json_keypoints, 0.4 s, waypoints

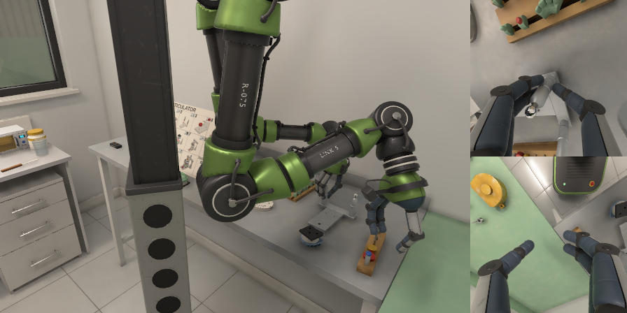R 351 -290 222, 0 0 -100, -8 100 0, 45, tips 0 -31 145, 12 30 147, -12 30 147. L 469 147 49, -25 -4 -97, 96 14 -26, 13, tips 0 14 145, 12 -15 146, -12 -17 146. Base. Camera -89 -716 639, 22 88 -41, 97 -24 0
{"right": {"points": [350.9, -289.8, 342.4, 353.5, -322.2, 222.4, 348.1, -257.8, 222.3], "thumb": [0.0, -31.4, 145.4], "index": [11.5, 30.5, 146.7], "middle": [-11.5, 30.1, 146.7]}, "left": {"points": [499.2, 151.9, 165.4, 484.6, 149.8, 45.2, 453.0, 145.1, 53.7], "thumb": [0.0, 14.0, 145.4], "index": [11.5, -15.4, 146.2], "middle": [-11.5, -17.0, 146.4]}, "base": [0.0, 0.0, 0.000]}

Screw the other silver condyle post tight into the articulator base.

{"right": {"points": [350.7, -290.4, 342.3, 353.4, -322.4, 222.4, 348.0, -258.4, 222.3], "thumb": [0.0, -31.0, 145.3], "index": [11.5, 30.6, 146.6], "middle": [-11.5, 30.2, 146.6]}, "left": {"points": [484.5, 175.9, 165.3, 480.4, 169.5, 43.1, 454.3, 130.2, 55.8], "thumb": [0.0, 22.7, 145.4], "index": [11.5, -22.4, 146.3], "middle": [-11.5, -22.8, 146.4]}, "base": [-0.3, -0.2, 0.000]}
